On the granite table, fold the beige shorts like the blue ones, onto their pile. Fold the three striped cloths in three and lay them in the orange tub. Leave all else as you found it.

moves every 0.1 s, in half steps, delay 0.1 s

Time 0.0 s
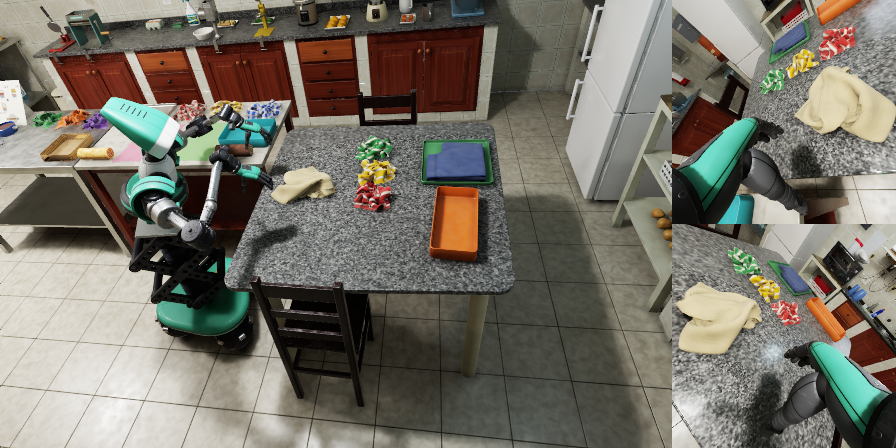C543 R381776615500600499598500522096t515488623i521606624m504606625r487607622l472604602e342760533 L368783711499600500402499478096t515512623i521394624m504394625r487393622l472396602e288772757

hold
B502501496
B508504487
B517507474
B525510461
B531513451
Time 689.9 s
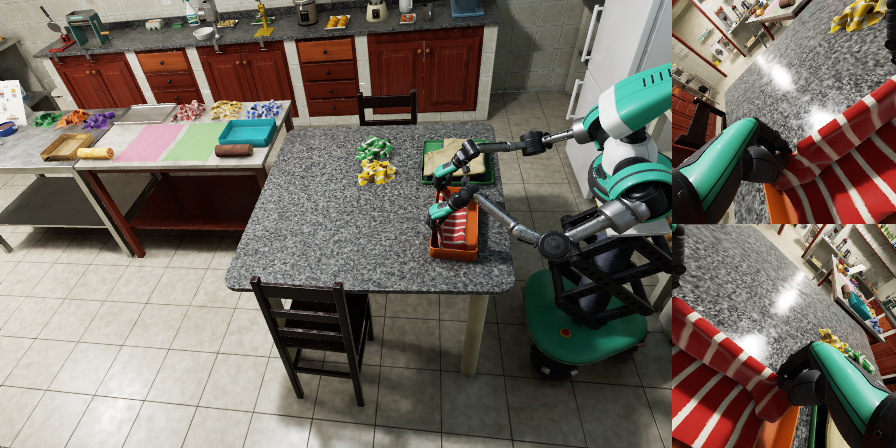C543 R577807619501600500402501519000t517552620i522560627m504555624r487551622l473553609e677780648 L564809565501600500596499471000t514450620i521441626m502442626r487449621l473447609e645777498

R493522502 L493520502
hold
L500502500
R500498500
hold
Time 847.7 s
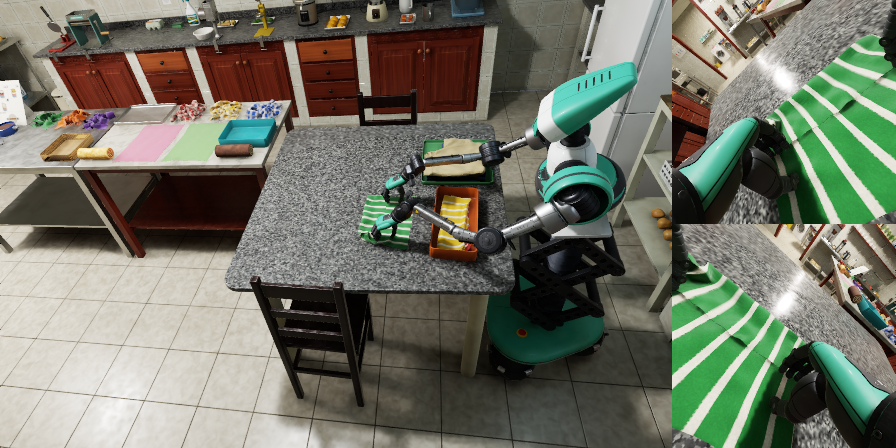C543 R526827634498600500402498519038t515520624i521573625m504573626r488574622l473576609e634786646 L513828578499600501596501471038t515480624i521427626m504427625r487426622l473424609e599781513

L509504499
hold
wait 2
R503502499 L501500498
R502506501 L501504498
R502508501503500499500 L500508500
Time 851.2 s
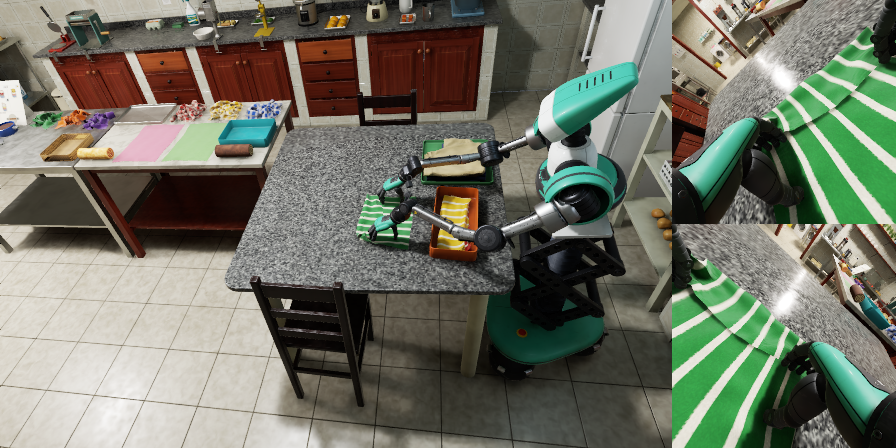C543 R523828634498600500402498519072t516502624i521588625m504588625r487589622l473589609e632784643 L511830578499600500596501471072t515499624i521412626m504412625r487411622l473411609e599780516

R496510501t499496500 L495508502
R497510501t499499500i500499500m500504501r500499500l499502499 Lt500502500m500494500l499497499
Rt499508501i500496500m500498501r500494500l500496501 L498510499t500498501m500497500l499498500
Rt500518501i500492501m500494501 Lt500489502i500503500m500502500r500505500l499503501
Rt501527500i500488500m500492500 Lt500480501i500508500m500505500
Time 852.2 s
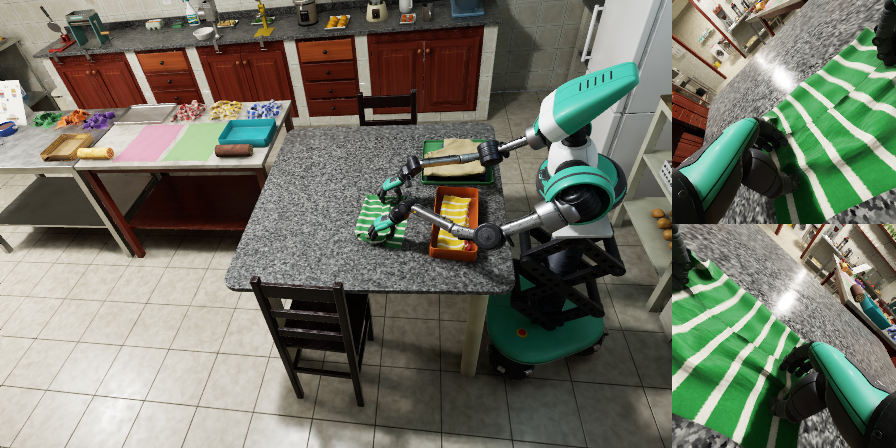C543 R523828634499600500402499519045t515520624i521577625m504582624r487581622l474581611e631783643 L511830579499600500596501471046t515480624i521421626m504416625r487416622l473414609e599780517

Rt500501500i500497500m500496500r500493500l499495499 Lt500497499m500507499r500510500l500509500
Rt500498501m500497501r500495500l499496500 Lt500502500i500503500m500505500r500508500l500507500
Rt500498501 Lt500504501i500501500m500503501
Rt500497501r500497500l500497500 Ll500503500
Rt500498501m500498501 Lm500501500r500502500l500502500
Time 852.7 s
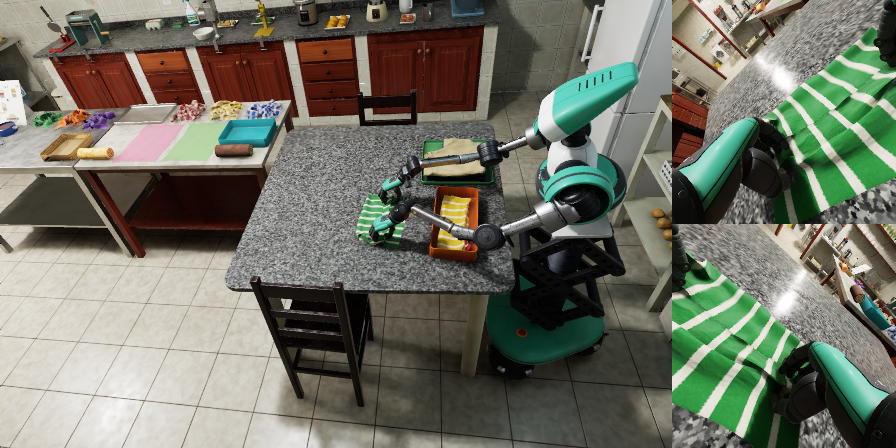C543 R522828634498600500402498518034t515523623i521571625m504573625r487569622l472571609e631783643 L511830579499600501596501471031t516474623i521428625m504427624r487431622l473428610e599780517

Rr500498500l500498500 Lt500504501m500501500r500502500l500502500
Rr500498500l500498500
Ri500499501m500499500
Rm500499500r500498500l500498500 Lt499505501
Ri500498500
Rt500499500m500498500 Li500500501
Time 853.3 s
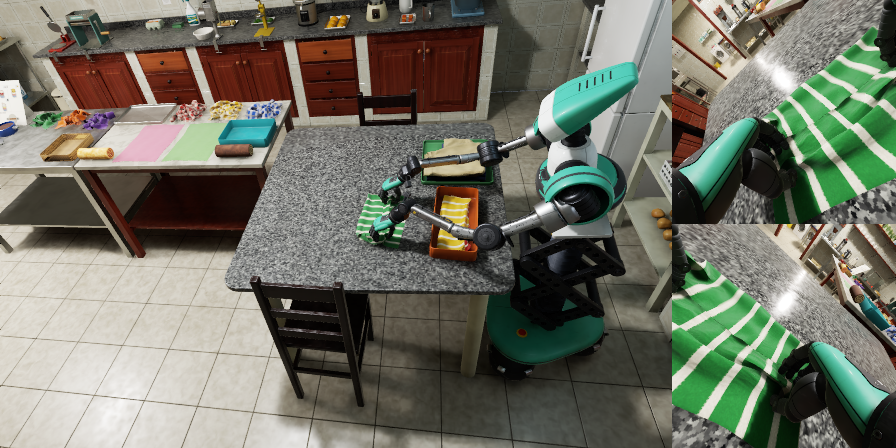C543 R522828634498600500402498518033t515523624i521571625m504571625r487566622l472568610e631783643 L511830579499600500596501471031t516475623i521428625m504428625r487433622l473431610e599780517

R502512501500500500500r500499500l500499500
R504508501501500504500m500499500r500501500l500501500 L501506496501498504500t500504501r500499500l500499500
R506506502503500510500i500502500m500501500r500505500l500505500 L503506497502498511500i500499500m500499501r500495500l500496500
R508506501504500514500m500502500r500508500l500507500 L508504496505498517500t500503501r500493500l500494500
R513506498504500518500t499498501i500502500m500502500l500506500 L513504494504500518500i500499500m500499500
R518506498503500516500t499497501 L517506493505500517500t500504501i500499500l500497500
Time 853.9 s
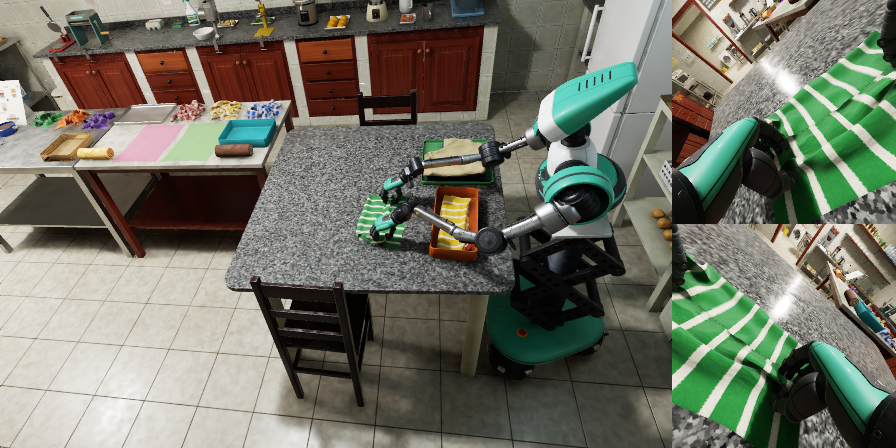C543 R523828634492600501402492518031t516524624i521571625m504570625r487569622l472571610e634786645 L511830579492600502596508472034t515476624i521428625m504427626r487429622l473427610e600783513

R520506497502500511500t499495501 L521506495502500511500t499505501
R522508497t500493501 L523508495502500505500t499506501
R523510495t500493501 L521508495t499507501
R523510495t500492501 L522508493t500508501
R523510495 L522508493
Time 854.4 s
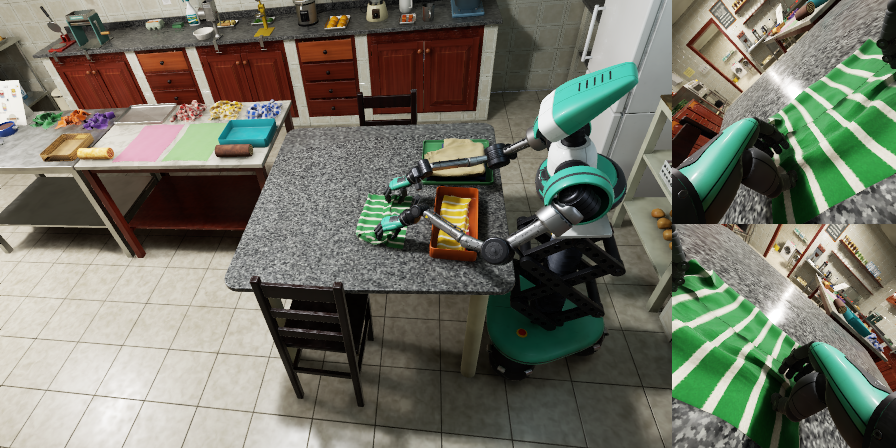C543 R527827633483599503403483518031t515525624i521571625m504572625r487572622l472574610e641792648 L515829578484599505595517472034t515476624i521427625m504427625r487426622l473424610e604788506

R520508497t500491501 L521508495t500508501
R518508498t500491501 L518508496
R513508498t500491502 L515508495
R511510500 L510508495t501507500
R507510498
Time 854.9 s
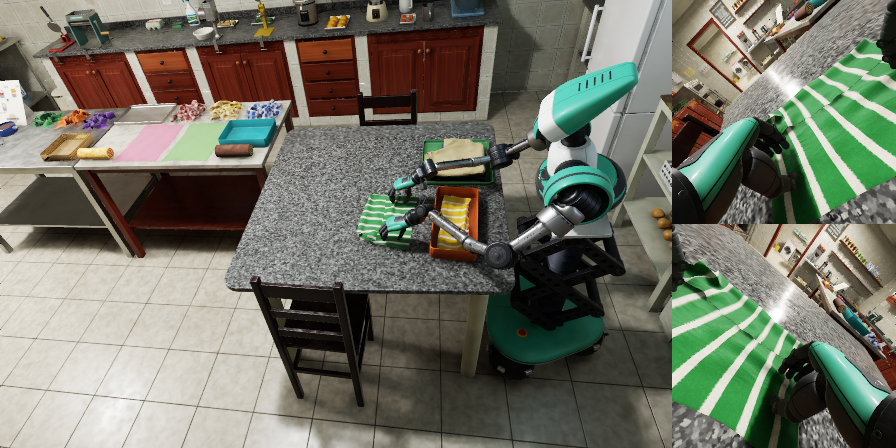C543 R532827632483599503403483518035t515521624i521571625m504572625r487572622l472574610e645794650 L520829577484599505595517472037t514479624i521427625m504427625r487426622l473424610e606790502

hold
R502512501
hold
Lt500504501
R502508501t500495500 L500504500
R502504501 L500500500498500499500
R500500500501500498500t501495500 L500496500499500497500
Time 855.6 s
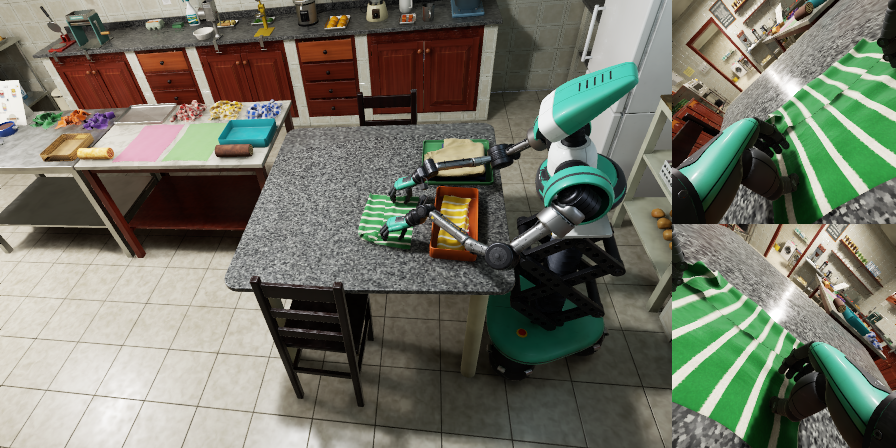C543 R533827632483599503403483518036t515521625i521571625m504572625r487572622l472574610e645794650 L521829576484599505595517472039t515481624i521427625m504427625r487426622l473424610e606790502

R499494502499500496500i500501500m500501500l500501500 L499490502499500497500
R497490501500500494500 L497488503498500495500t501500500
R496490501499500491500t500501500i500502500m500502500r500502500l500502500 L493488502498500493500t500497500i500499500m500499500r500499500l500499500
R491494501499500491500t500503499 L490494503497500490500
R486498504499502491500i500502500m500502500l500502500 L486498504497500490500i500499500m500499500l500499500
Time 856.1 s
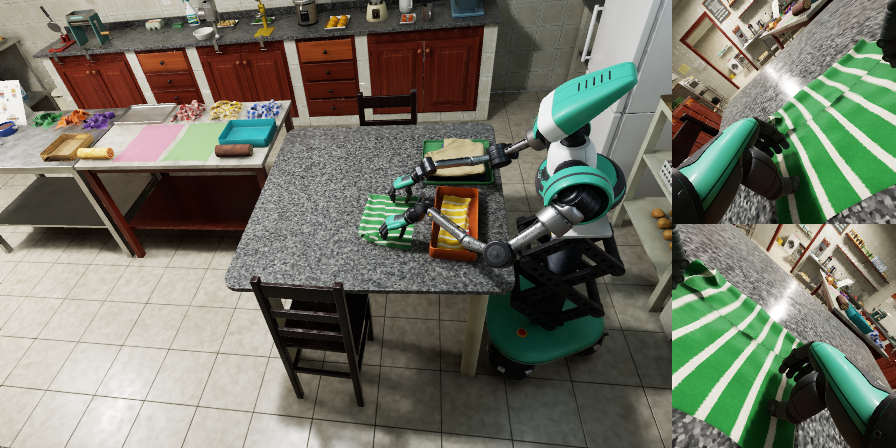C543 R532826632488599503402488518041t516516625i521572625m504573625r487573622l472575610e643792650 L520827577488599503595512472042t515484625i521427625m504427625r487426622l473424610e605788504

R485498505498500493500m500501500 L483500505496500492500
R486498504498500493500m500501500r500501500 L483498505498500493500i500499500m500499500l500499500
R488500504498500493500 L486498504498500493500
R488502504498500493500 L485500505498500493500
R487502506498500493500 L486504504498500493500
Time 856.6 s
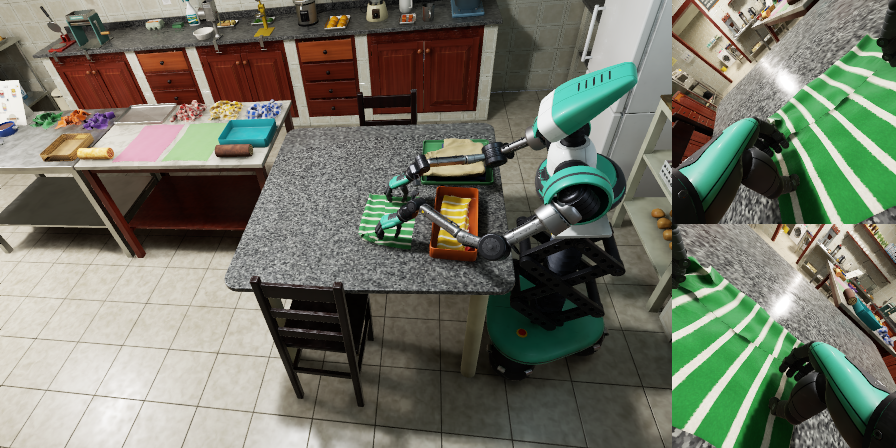C543 R529825633495600501402495519040t516519624i521574625m504575625r487575622l472577610e638788647 L517827578495600501596505472041t515482625i521425625m504425625r487425622l473423610e601784509

R490506505500500494500 L490506505498500493500
R492508504 L495510502
R497512501 L496512501
R500510500500500500500 L498512499
R500510500 L500508500
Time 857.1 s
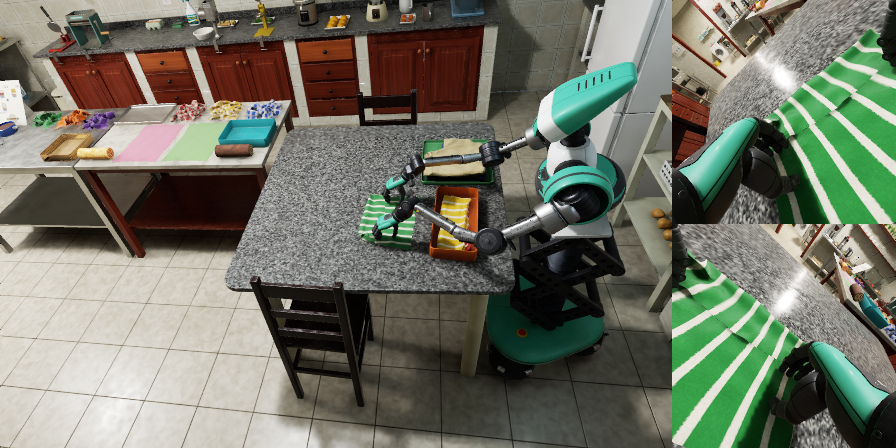C543 R527827634500600501402499519040t516519624i521574625m504575625r487575622l472577610e634786645 L514829578500600500596500472042t515482625i521425625m504425625r487425622l473423610e600782513

hold
hold
L500500500
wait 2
R500500500m500501501 L500500500
R500498500498500499500i500501501 L500500500501502498500
R501502498 L500504500
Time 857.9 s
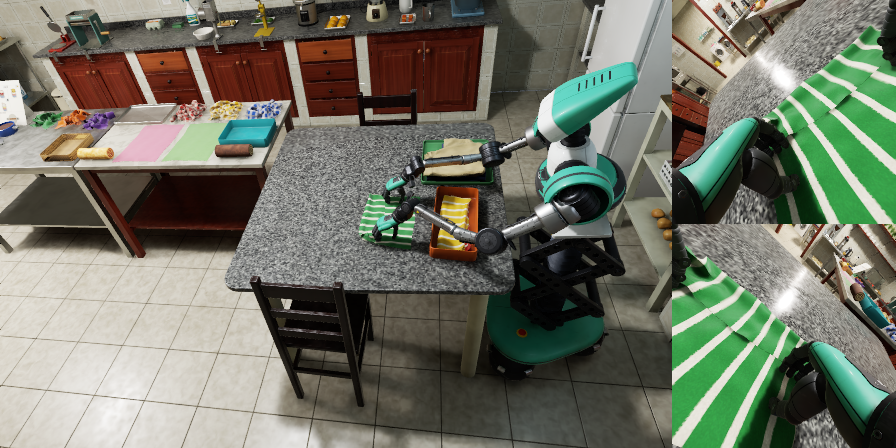C543 R527828634499600501402499519040t516519624i521574625m504574625r487575622l472577610e634786645 L514830578500600500596500472042t515482625i521425625m504425625r487425622l473423610e600782514

R500506500m500502500 L500506500
R500508500 L500510500
R500510500 L501512498t500499499
Ri500500499
R500512500
hold
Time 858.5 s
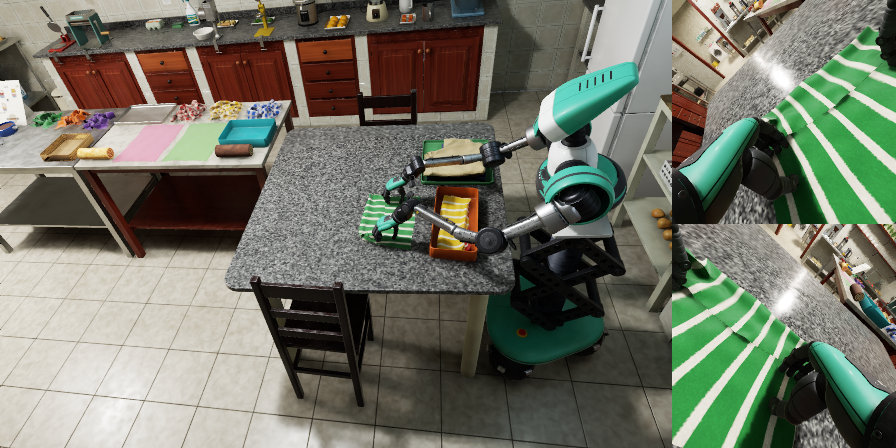C543 R527828634499600500402499519041t516519624i521575625m504575625r487575622l472577610e634786645 L514830578500600500596500471042t515482624i521425625m504425625r487425622l473423610e600782514

Rt499500501 Lt501499500
R500512500t500503500i500499500m500500501r500496500l500496500
Rt500508499i500496500m500498500 Li500501500
Rt501513498i500494500m500497500r500496500l500496500
Rt501510499i500496500r500497500 Lm500500501
Rt500504500m500497500r500497500l500497500
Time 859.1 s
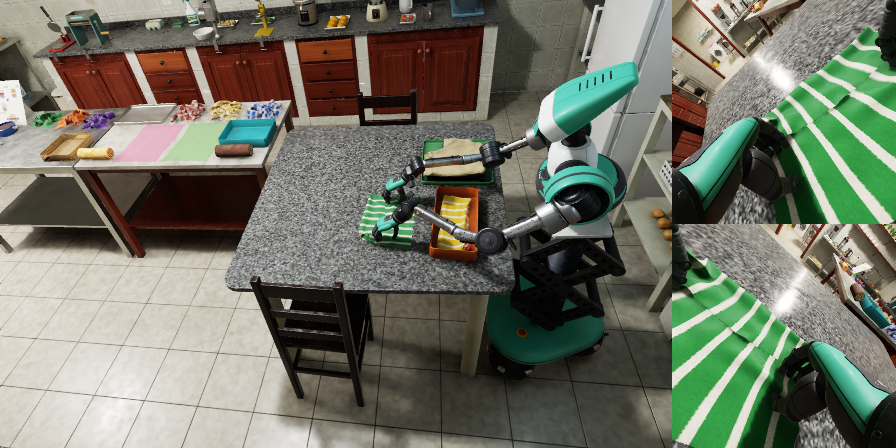C543 R526828634499600500402499519030t516528623i521571625m504573625r487571622l472573610e634786645 L514830578500600500596500471042t515482624i521425625m504425625r487425622l473423610e600782514

Rt500501500i500497500m500497500r500496500l500496500 Lt501499501
Rt499499500
Rt499498500i500498500r500497500l500497500
Rt499497501 Lt501499500
Rm500500501 Lt501498500m500501500r500501500l500498500
Rt500497501i500500501 Lt501495500i500502500r500505500l500504500
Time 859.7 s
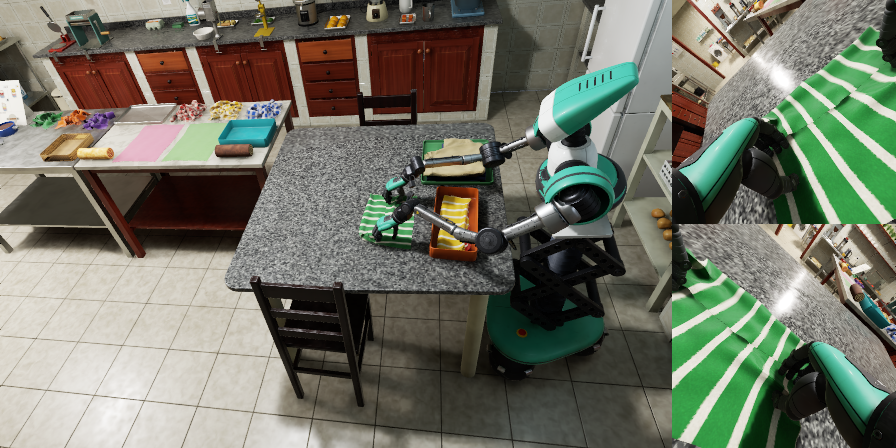C543 R526828634499600500402499519025t515529623i521569625m504570624r487566622l472568610e634786645 L514830578500600500596500471041t515481625i521426625m504425626r487425622l473423610e600782514

R502512501500500500500t500496501i500501501r500502500l500502500 Lt501491498i500504499m500503499r500506500l500507500
Rt500494501i500502501m500501501r500505500l500505500 L498512499499498502500t501480495i500509498m500506498
R502514501500500500500t500496501i500501500m500499500r500504500l500504500 L498510499t502472491i500514497m500509498r500503500l500504500
R502514501502500501500t500495501 L500508500501500503500t503469488i500517496m500509498
Rt500497501i501499500r500499500l500500499 L501508498t502479492m500508499r500503500l499504500
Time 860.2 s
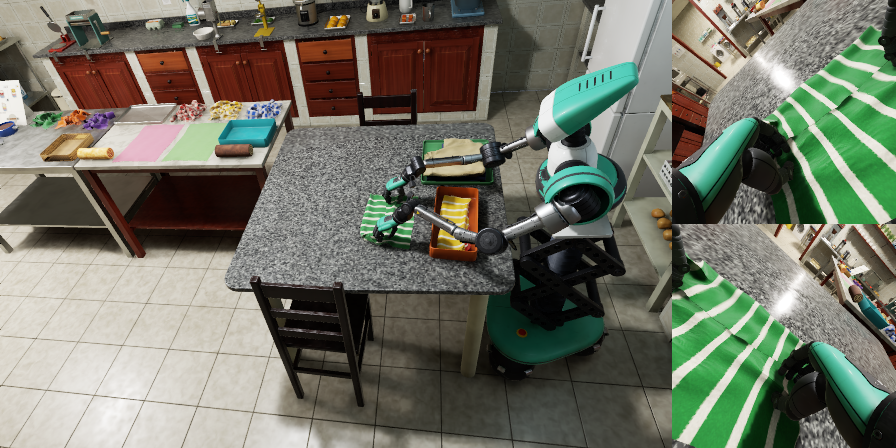C543 R526828634497600500402497518027t515527624i521569625m504570625r487570622l473572610e635787645 L514831578499600500596501471008t516458619i521437623m504433623r487432622l473429610e600783514

R502512501t500501500i500498500r500495500l500495500 L501508498501500503500t501490497i499509498m500507499r500505500l499506500
R502512501499500502500t501509498i500494499m500498499l500494500 L500510500499500502500t500499501i499507499m500504500r500506500l500506500
Rt502521493i499488496m500494498r500496500 L500510500499500502500t500502502i499506499r500506500l500505500
R501512503501500503500t504532487i499482494m501491497r500498500 L501512498499500502500t499505504i500504500m500502501r500505500l500504500
R499510502501500503500t503527487i500484494m501491497r500498500l500498500 Lt499507504i500502500m500501501
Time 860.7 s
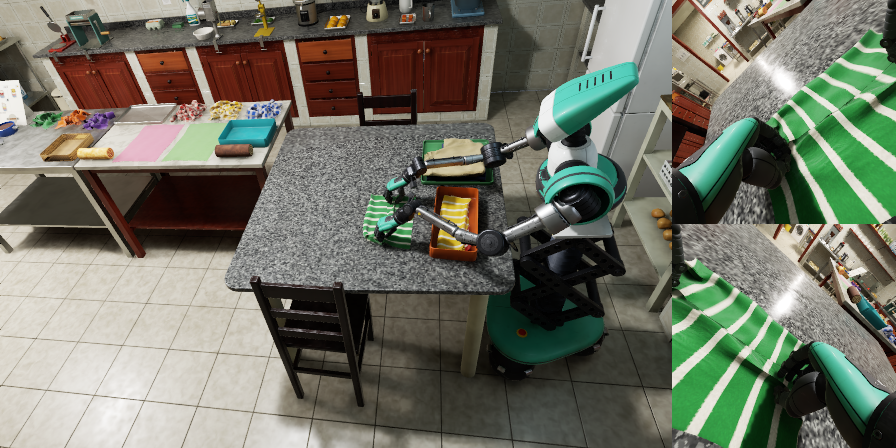C543 R527829634496600500402496518007t516541620i520561623m504565623r487565622l473566609e636787645 L514831578496600501596504471000t517452618i520440624m504439623r487439622l472437610e601784513

R500508500501500503500t502518491i500488496m500494499r500497500l500498500 L501512496499500502500t498507503r500502500l500503500
R500508500501500503500t502518491i500487496m500496500r500497500l500497500 Lt499502501i500501501m500501501r500503500l500503500
R500510500t502518491i499485495m500496500r500496500l500497500 L501512498499500502500t499502501i500500501m500500501
R500512500499500502500t502519490i499484495m500496500r500496500l500496500 L501512498t500495499i500503500m500502500
R500512500499500502500t502519490m500496499 L501512498500500500500t501490496i500506498m500504499r500501500l500502500
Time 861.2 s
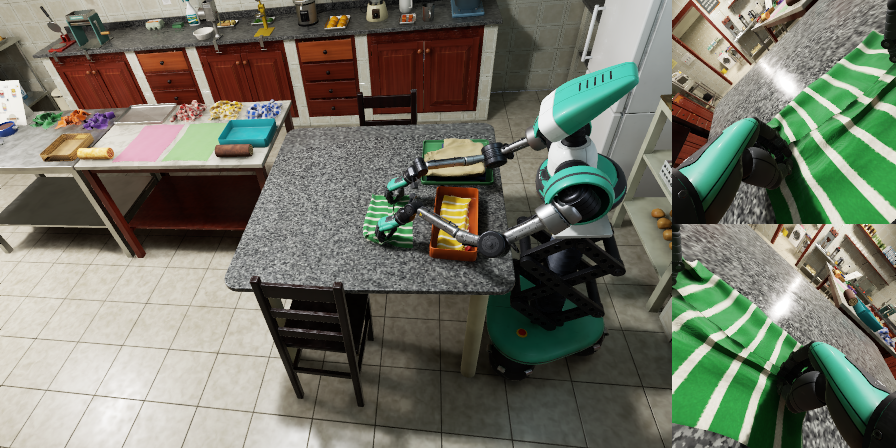C543 R527829634493600501402493518000t517547619i521560623m504557622r487560622l473562609e637788646 L514831578493600502595507471002t516459622i520443624m504441624r487443622l472441610e602784512

Rt502521489i499482494m500496499r500497500l500497500 L501512498500498500500t502481492i500511496m500506498r500501500
R500514500502500501500m500496499l500497500 L501512498501498503500t502485493m500505498r500502500
Rt503522488i500481493m500495498r500498500 Lt504479488i499514494m500506497l500501500
R501512503502502501500t503523487m500495498r500498500l500498500 L501512498499500502500t504479489i499515494m501506498r500502500l500502500
R499514502499502502500t503523487i500480492 Lt504479488i499516493
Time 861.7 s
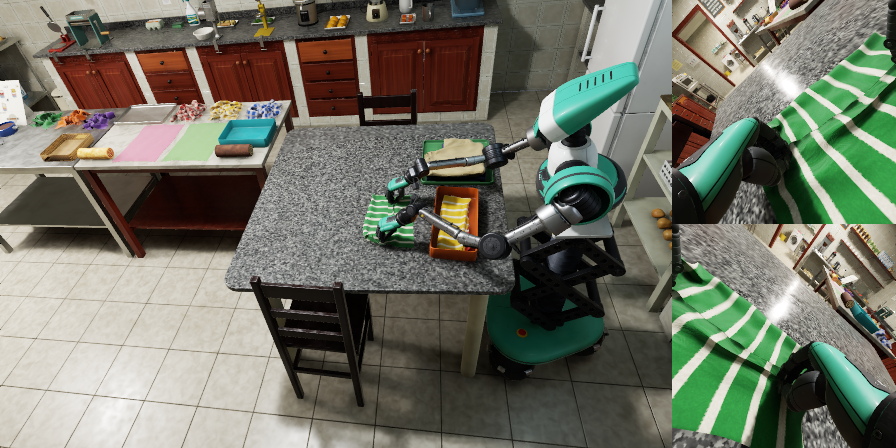C543 R527829634490599502402490518000t517548619i521559625m504555623r487556622l473558609e638789646 L514831578491600503595510471000t515450619i520444624m504446622r487445622l472443610e602786511

R500514500499500502500m501495498r500498500l500498500 L499514497500500500500t505479488i499517493m501505498
R498502499t502523487m501494498 L497502501t500511505i500498501m499498502r500504500l500504499
Lt500508505i501501501m499501502r500506500l500506500
Ri495480492r500499500l500499500 Li503502501r500506500l500506500
Rm500493497 Lt500501503i501503501m500503501
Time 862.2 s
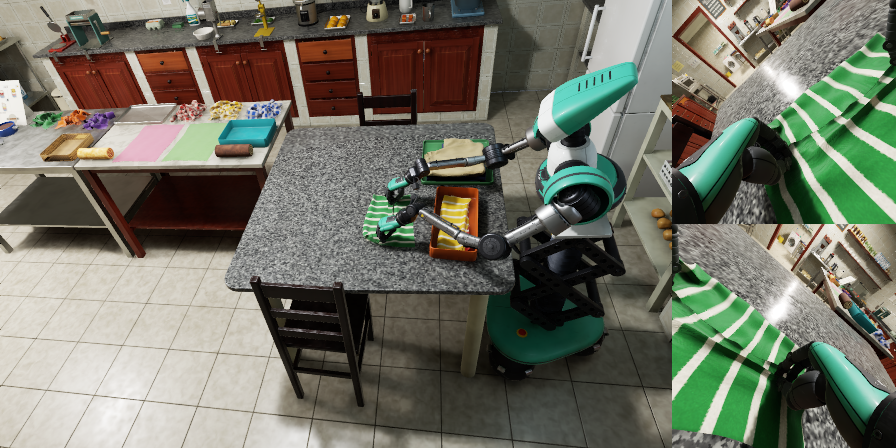C543 R526829634488599502402488519000t517549619i525559625m505555624r487554622l473556609e639790647 L514830578490599503595511471000t515455623i520443625m504447625r487450622l472449610e603786510

Rt503523487i496479492r500499500 Lt500500501i500505500m500504500
R499504502i498478491l500499500 Lt500498501i500506500m500505500
Rr500499500 Li500508498m500506499
Rt503524486i497477490m500492496r500498500l500499500 Li500509498
Rl500499500 Lt502486495i499513496m501507498
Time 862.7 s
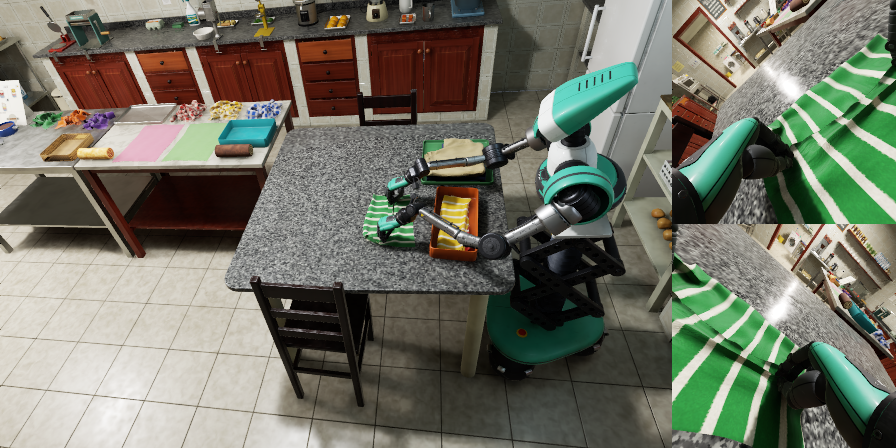C543 R526828634488599502402488519000t517549620i523559626m504555624r487553622l473555609e638790647 L514830579490599503595511471000t514455625i521446627m503450626r487453622l472451610e602786510

Ri498477490 Lt504471486i497520492m502510495
Lt506459477i496526487m502513493
Rm502492497 L501508498
hold
hold
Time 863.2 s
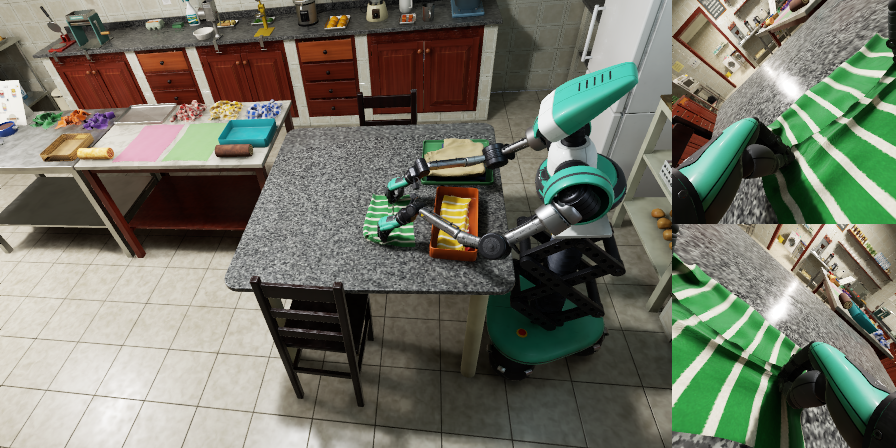C543 R526829634488599502402488519000t515550620i518560626m503555624r487551622l473554609e638790647 L514830579490599503595511471000t513450623i522450626m503452625r487453622l472451610e602786510

Rt504524486l500499500
Lt507465479
hold
Ri501475489
hold
Rm501491496
Rt503524485i498475489r500499500
hold
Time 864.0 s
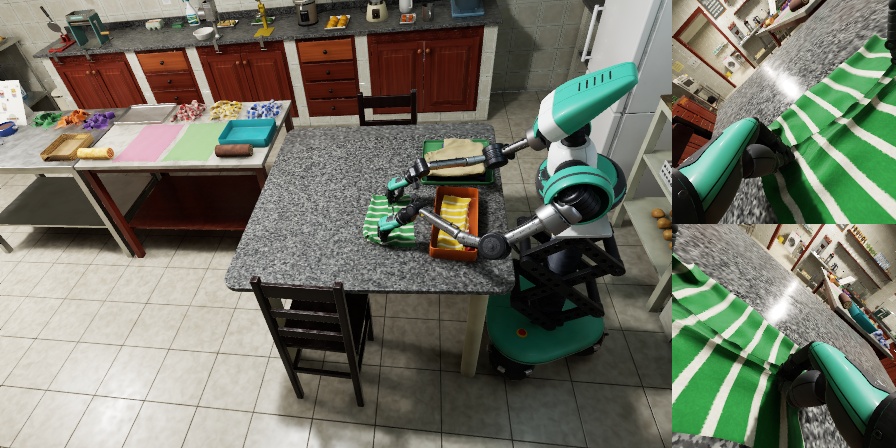C543 R526828634488599502402488519000t518550620i523560626m504553624r487551622l473553609e638790647 L514830579490599503595511471000t513449623i522450626m503453625r487453622l472451610e602786510

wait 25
L501504498t506468482i496522489m502510495
L501502498t506472485i496520490m502509495
L501498498t504481491i497514494m501505497r500498500l500498500
L500494500t501494497i498508497m499502498
L499490502t500510501i499498499m499493500r500492500l500493500
